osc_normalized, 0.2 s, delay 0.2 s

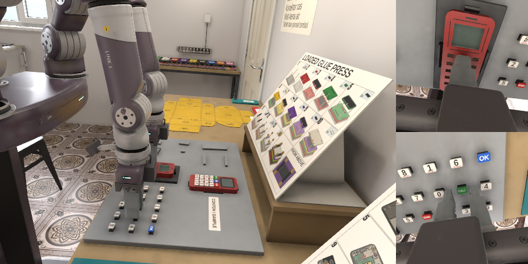R 376 -208 885, 0 0 -100, 0 -100 0, 24. L 377 -15 892, 0 -1 -100, -1 -100 1, 0. Base. Camera 502 -679 1274, 0 92 -39, 100 3 7

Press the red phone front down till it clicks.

[-0.002, 0.002, 0.002, 0.000, 0.000, 0.000, 0.49, -0.006, 0.000, -0.048, 0.000, 0.000, 0.000, 1.00, 0.000, 0.000, 0.000]
